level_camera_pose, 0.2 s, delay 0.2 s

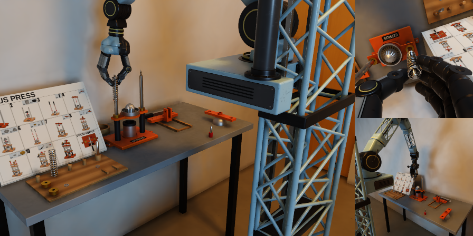R -257 349 1431, -9 100 -3, -90 -10 -42, 12, tips 0 -19 176, 30 14 178, 0 16 178, -30 14 178. Base. Camera 629, 0 34 94, 100 -1 0
R436587608491600497410490458012t500500500i500500500m500500500r500500500 B500500500

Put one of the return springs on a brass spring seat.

R436602608490599497410490458011t500501500i500498499
